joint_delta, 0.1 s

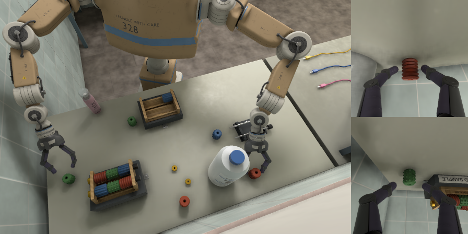R joints 87 27 -119 59 -16 5 12, 656 -223 65, 61 36 -71, -51 86 0, 56, tips 0 -37 146, 0 36 147. L joints 74 73 -107 91 -15 -27 21, 497 545 28, 68 19 -71, -27 96 0, 50, tips 0 34 146, 0 -33 146. Torso joints 538. Base. Camera 736 260 882, -44 -9 -90, -21 98 0

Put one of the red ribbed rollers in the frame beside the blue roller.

R500500500500500500500501t500500500i500500500 L495494499489505504499501t500500500i500499500 B500500500
